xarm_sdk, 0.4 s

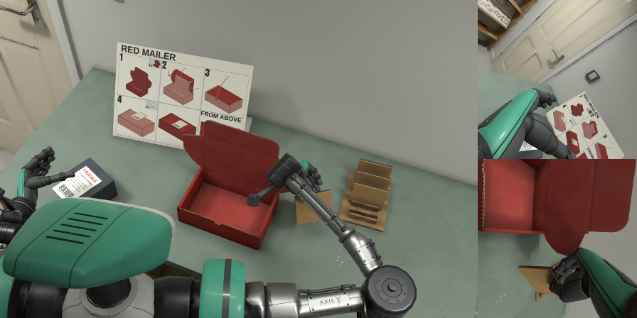R 425 -403 186, -9 -63 -77, 91 26 -32, 2, tips 16 37 125, 21 55 126, 4 54 125, -13 52 121, -27 51 109. L 467 240 222, 69 -72 -1, -72 -68 14, 96, tips 15 12 123, 21 -106 124, 4 -106 125, -13 -107 122, -28 -104 102. Base. Camera -342 -224 1280, 63 0 -78, 4 -100 3
right.set_servo_cartesian([424.6, -402.9, 185.7, -157.8, 33.2, 118.3])
right.set_gripper_position(22)
right.move_thumb(15.7, 37.5, 124.6)
right.move_index(21.2, 55.4, 125.6)
right.move_middle(4.1, 54.4, 125.5)
right.move_ring(-12.5, 51.8, 120.6)
right.move_little(-27.4, 51.3, 109.2)
left.set_servo_cartesian([467.4, 239.9, 221.8, 92.4, -82.0, 41.3])
left.set_gripper_position(850)
left.move_thumb(15.1, 12.0, 123.1)
left.move_index(21.1, -105.6, 124.2)
left.move_middle(4.0, -106.2, 125.3)
left.move_ring(-12.6, -106.9, 121.5)
left.move_little(-28.1, -104.4, 102.2)
base.move(0.0, 0.0, 0.0)

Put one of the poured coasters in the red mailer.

right.set_servo_cartesian([418.5, -331.8, 175.8, -146.2, 30.8, 139.9])
right.set_gripper_position(0)
right.move_thumb(17.4, 59.1, 116.0)
right.move_index(20.1, 42.4, 120.5)
right.move_middle(4.6, 46.5, 121.5)
right.move_ring(-11.8, 51.3, 120.6)
right.move_little(-27.2, 52.0, 109.2)
left.set_servo_cartesian([467.4, 240.1, 221.8, 92.3, -82.0, 41.4])
base.move(0.1, 0.1, 0.0)
